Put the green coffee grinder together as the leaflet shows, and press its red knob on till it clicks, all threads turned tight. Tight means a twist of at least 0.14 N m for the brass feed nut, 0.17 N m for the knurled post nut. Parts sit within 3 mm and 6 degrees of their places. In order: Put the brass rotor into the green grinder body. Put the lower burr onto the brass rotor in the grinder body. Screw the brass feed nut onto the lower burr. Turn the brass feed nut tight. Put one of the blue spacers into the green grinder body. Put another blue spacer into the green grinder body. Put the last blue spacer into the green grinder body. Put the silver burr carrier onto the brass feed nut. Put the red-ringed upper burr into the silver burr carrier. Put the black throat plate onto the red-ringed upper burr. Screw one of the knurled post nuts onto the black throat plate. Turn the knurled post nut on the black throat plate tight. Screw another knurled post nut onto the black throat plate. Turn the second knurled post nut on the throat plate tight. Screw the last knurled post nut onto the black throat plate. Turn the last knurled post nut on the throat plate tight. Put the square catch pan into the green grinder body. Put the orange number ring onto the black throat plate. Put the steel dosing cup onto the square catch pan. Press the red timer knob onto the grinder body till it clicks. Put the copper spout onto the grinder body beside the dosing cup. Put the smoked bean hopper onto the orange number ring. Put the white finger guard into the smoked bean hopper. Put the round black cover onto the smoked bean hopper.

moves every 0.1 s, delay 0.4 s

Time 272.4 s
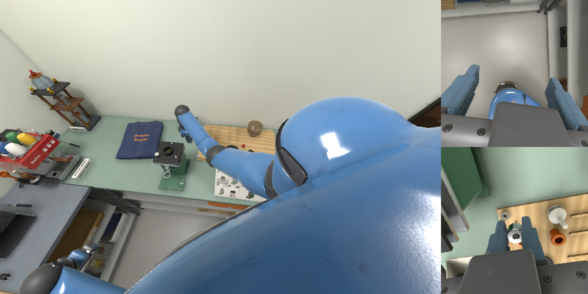C555 R450684394500600500503500600021e497627329 L370680242468594512537501593094e458654207 E462555

R486482491500482500500
R486482491500482500500
R486484490500482500500
R486485489500483500500
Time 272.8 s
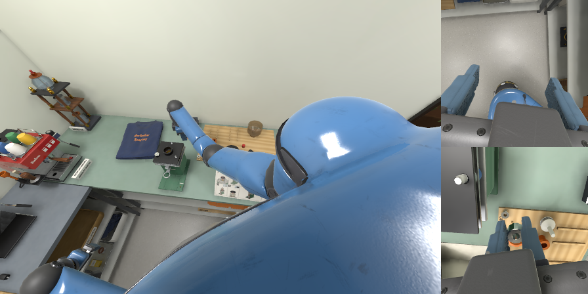C555 R444674391500600500476500597021e493625329 L370680242468594512537501593094e458654207 E462555

R486487489500483500500
R486488488500482499500
R487490488500482499500
R488493487499483500500
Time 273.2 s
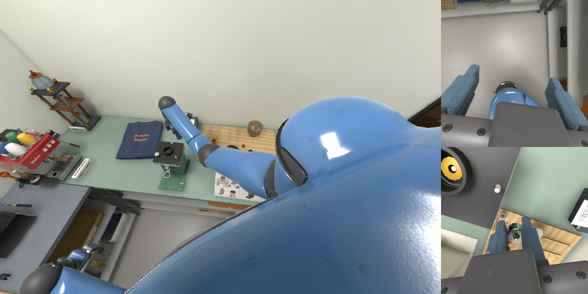C555 R438667387500600501450499587021e490624328 L370680242468594512537501593094e458654207 E462555

R489499489499483500500
R490505491500484500500
R494509494500489500500
R498510497500494501500
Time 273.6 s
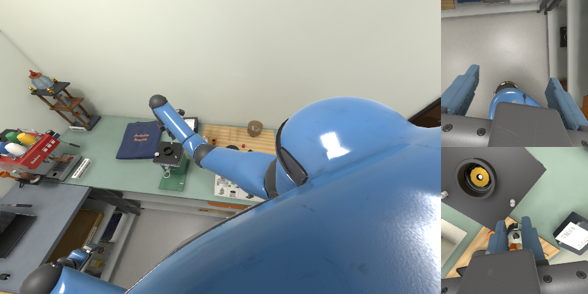C555 R432662381500600500428500570021e486622326 L371680242468594512537501593094e458654207 E462555

R499507499500497501500
R500504500500498500500
hold
hold
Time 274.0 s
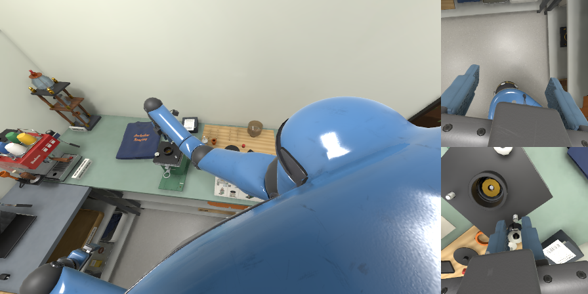C555 R428665378500600500416500554021e485623324 L371680242468594512537501593094e459654208 E462555

R500500499
hold
hold
hold
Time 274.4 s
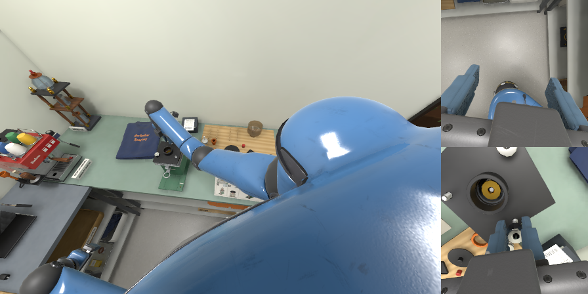C555 R428667378500600500414500552021e485623324 L370680242468594512537501593094e458654207 E462555

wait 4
R501500499
R501502499
R500504499
R500504499
R500504499
R500505500
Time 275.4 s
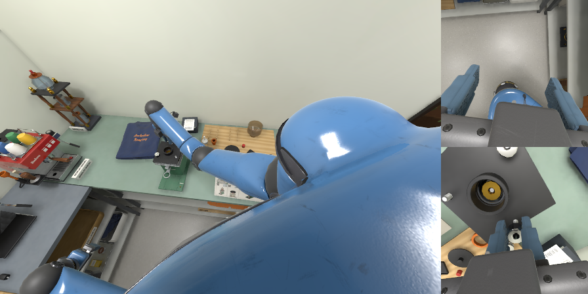C555 R428667377500600500414500552021e485623324 L371680242468594512537501593094e459654207 E462555

R500505500
R500506500
R500508500500499500500
R500500501500500500500
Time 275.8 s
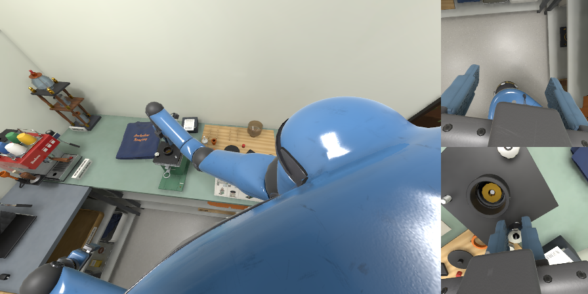C555 R428669377500600500414500552021e486624324 L370680242468594512537501593094e458654207 E462555

hold
R499501501499500500500
hold
hold
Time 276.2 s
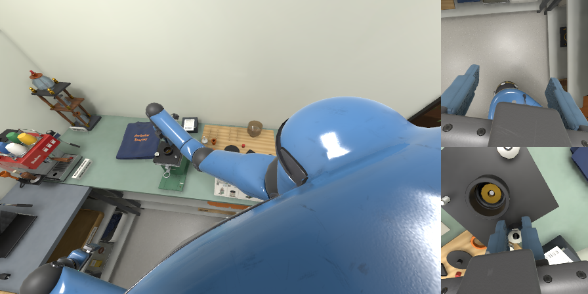C555 R427669378500600501414499551021e485624324 L370680243468594512537500593094e458654208 E462555

hold
R501495499
R500494499
R500496499
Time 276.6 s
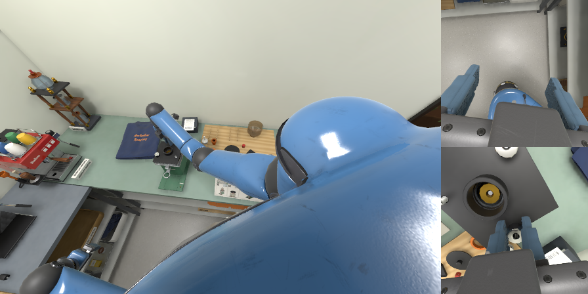C555 R428670377500600500414500551021e486624323 L371680242468594512537501593094e459654207 E462555

R500498500
hold
hold
R500501500
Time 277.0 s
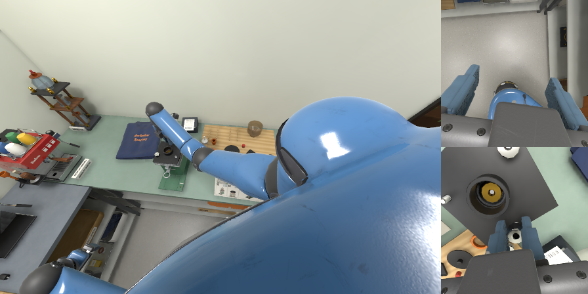C555 R428668377500600500414500551021e486624324 L370680242468594512537501593094e458654207 E462555

R499503500
R499504500
R500504500
R500505499
R500507499
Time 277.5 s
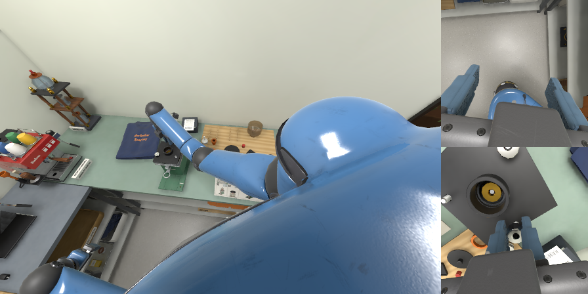C555 R428668377500600500414500551021e485623324 L370680242468594512537501593094e458654207 E462555

R500509499
R499501501500500500500
R500501500499500500500
hold
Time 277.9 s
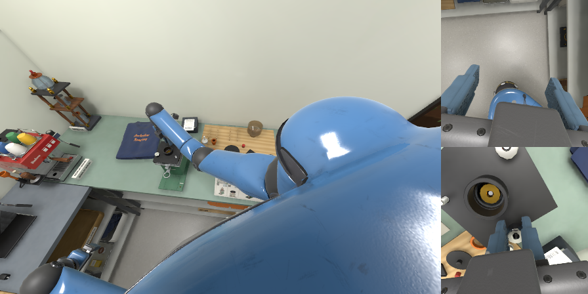C555 R427669378500600501414499551021e485623324 L370680243468594512537500593094e458654208 E462555

hold
hold
hold
R501498499
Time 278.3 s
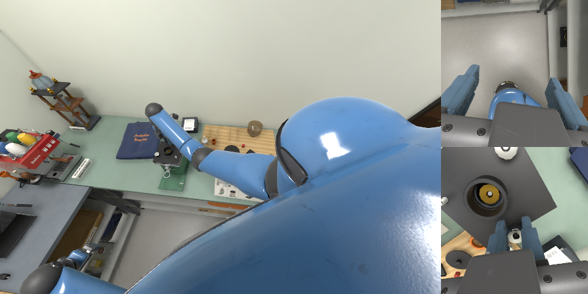C555 R427669377500600500414500551021e485623324 L371680242468594512537501593094e459654207 E462555

R501495499499499499500
hold
R500498500500500500500
hold
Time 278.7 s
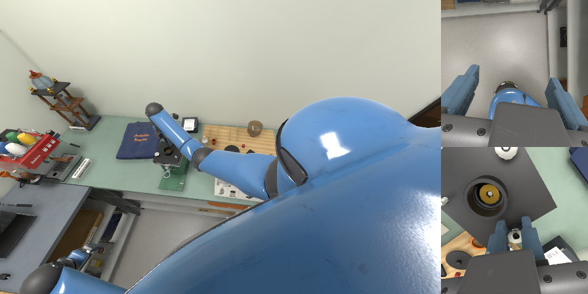C555 R427669377500600501414499551021e485624324 L370680243468594512537501593094e458654208 E462555

hold
R500500500
R501502501
R501503501
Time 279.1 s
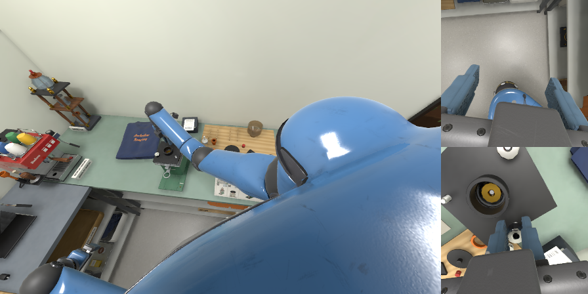C555 R428668377500600500414500551021e485623324 L370680242468594512537501593094e458654208 E462555

R501504500
R500504500
R500504500
R500504500
R500504499
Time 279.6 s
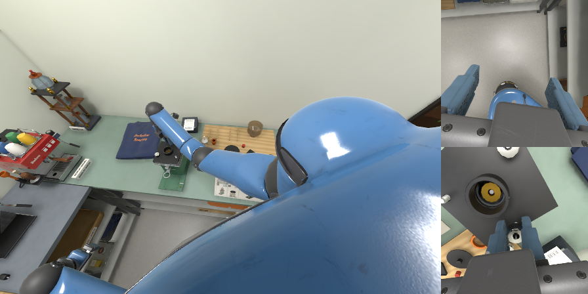C555 R428669377500600500414500551021e486623324 L371680242468594512537501593094e459654207 E462555

hold
R500501499500501501500
hold
R500501499500500500500
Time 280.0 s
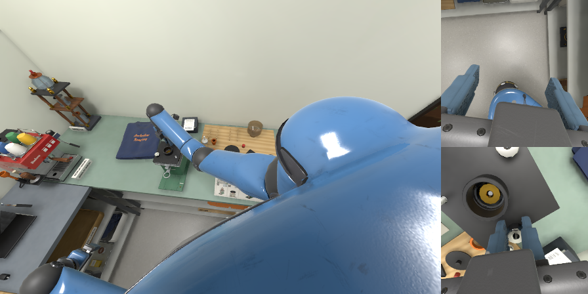C555 R428671378500600500414500551021e486624324 L370680242468594512537501593094e458654207 E462555

hold
hold
R500500500
hold
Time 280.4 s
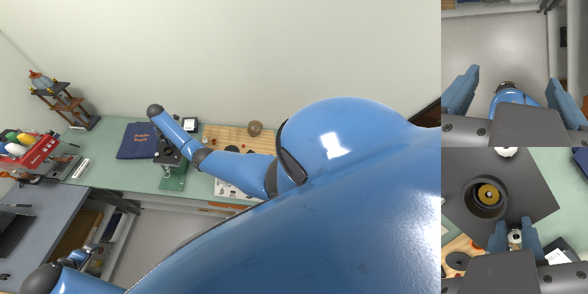C555 R428671378500600500414500551021e486624324 L370680242468594512537501593094e458654208 E462555

hold
hold
R500500500500500500510
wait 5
R501499501
R503500503
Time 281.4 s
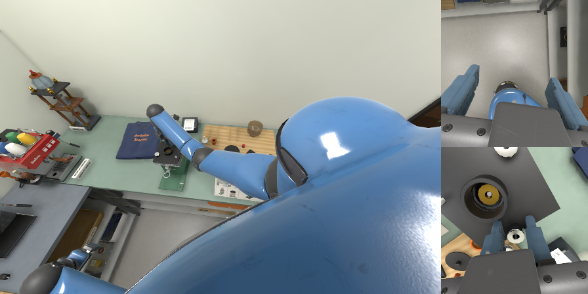C555 R428672378500600500414500551031e486624324 L371680242468594512537501593094e459654207 E462555

R503500504
R502500503
hold
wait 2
R500499499500478500500
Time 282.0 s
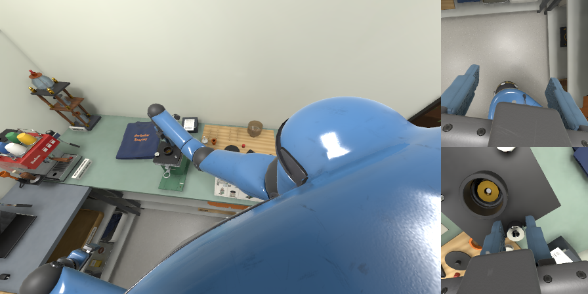C555 R429672379500600500414500551031e486623324 L370680242468594512537501593094e458654207 E462555

R500499499500456500500
R500500500500450500500
R501500500500453500500
R501500500500471500500
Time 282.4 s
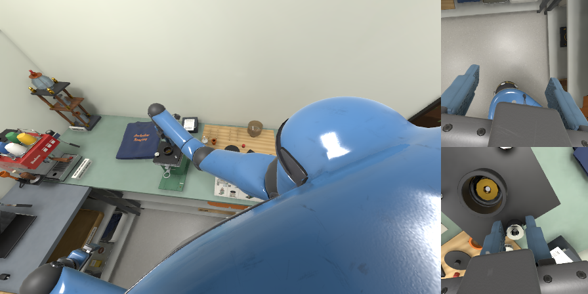C555 R429672379500600500408500539031e486623324 L370680242468594512537501593094e458654207 E462555

R500500500500490500500
hold
R500499500500500500483
hold
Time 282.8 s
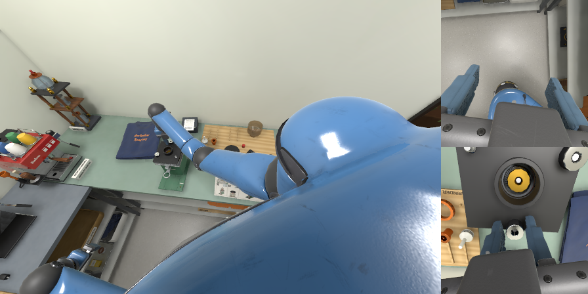C555 R429672379500600500403500477031e486624324 L370680242468594512537501593094e458654207 E462555

hold
hold
R500500500500504500500
R500500500500524500500
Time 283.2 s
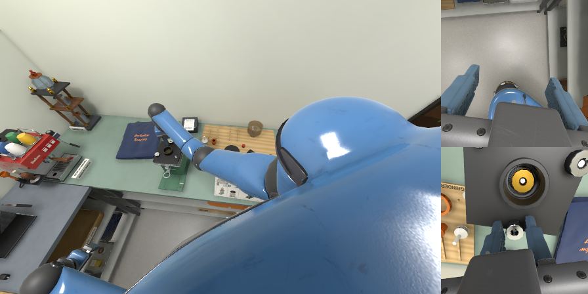C555 R429672379500600500403500475024e486623324 L370680242468594512537501593094e458654207 E462555

R500500500500544501500
R500500500500552501490
R500500500500554500500
R500500500500554500500
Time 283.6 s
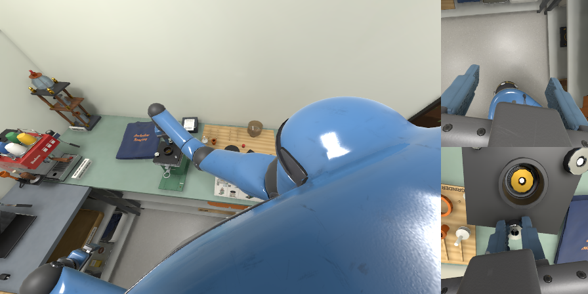C555 R429672379500600500400500491021e486623325 L370680242468594512537501593094e458654208 E462555

R501500500500554500500
R501500499500555500500
R501500499500554500500
R501500499500554500500
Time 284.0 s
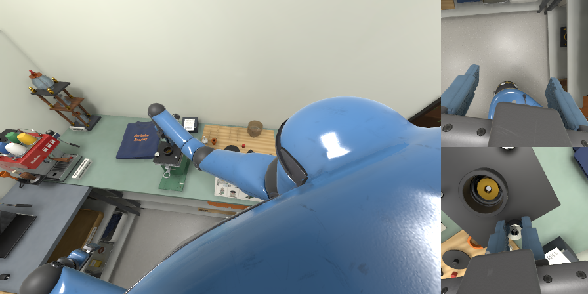C555 R429672379500600500425500566021e486623324 L370680242468594512537501593094e458654207 E462555

R501500499500554500500
R501500499500555500500
R501500499500555500500
R501500498500554500500
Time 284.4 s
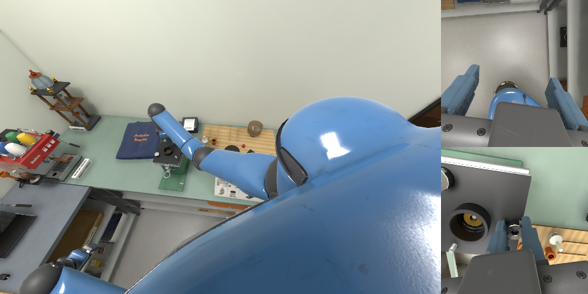C555 R429672379500600500499500600021e486623324 L371680242468594512537501593094e459654207 E462555

R501500498500554500500
R501500498500554500500
R501500498500554500500
R501500498500554500500
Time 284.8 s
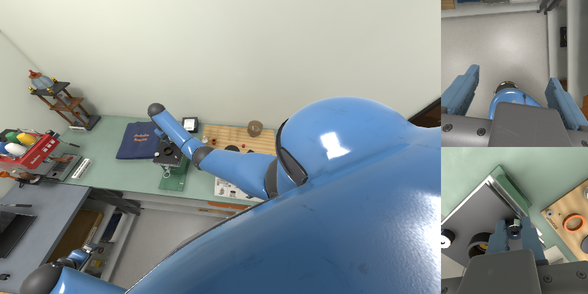C555 R429672379500600500573500568021e486623324 L371680242468594512537501593094e459654207 E462555

R500500498500554500500
R500500498500554500500
R500500498500554500500
R500500498500554500500
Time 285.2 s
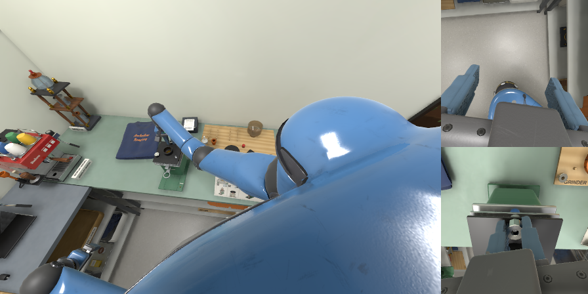C555 R429672379500600500600500491021e486623325 L370680242468594512537501593094e458654207 E462555

R500500498500554500500
R499500498500555500500
R499500498500555500500
R499500498500554500500
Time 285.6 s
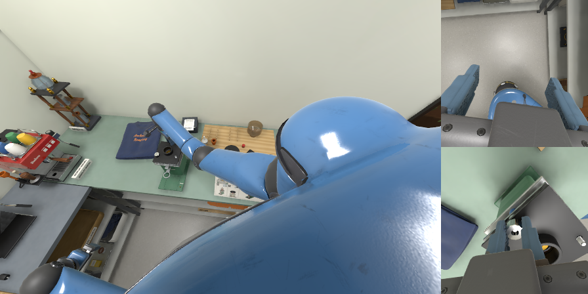C555 R429672379500600500561500420021e486623325 L370680242468594512537501593094e458654207 E462555

R499500499500550500500
R499500499500531500500
hold
R499500499500502500500
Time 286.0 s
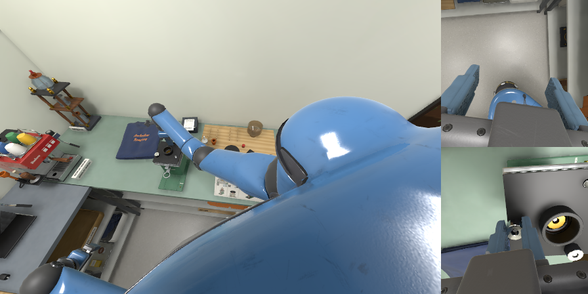C555 R429672379500600500481500402021e486623325 L370680242468594512537501593094e458654207 E462555

hold
hold
R499500499500499500510
hold
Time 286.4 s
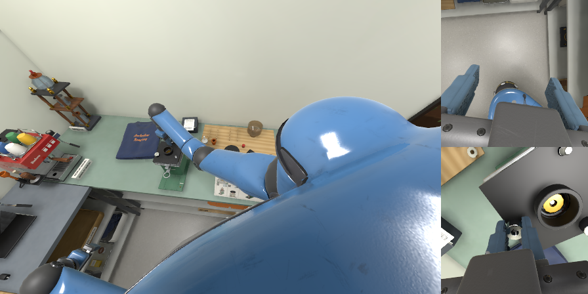C555 R429672379500600500455500411021e486623325 L370680242468594512537501593094e458654207 E462555

hold
hold
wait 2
R500500500500496500500
R501500500500478500500
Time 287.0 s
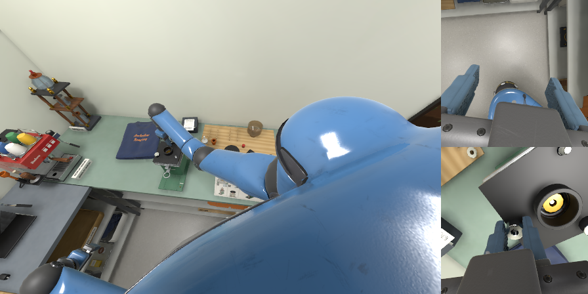C555 R429672379500600500455500411031e486623324 L370680242468594512537501593094e458654207 E462555

R501499500500459500500
R500499500500451500500
R500499500500449500500
R500500500500449500500
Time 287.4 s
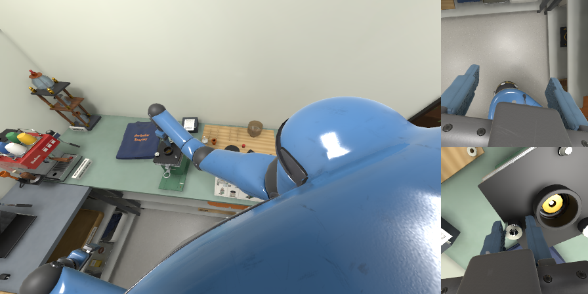C555 R429672379500600500469500405031e486623324 L370680242468594512537501593094e458654207 E462555

R500500500500449500500
R500500500500449500500
R500500500500449500500
R500500500500449500500
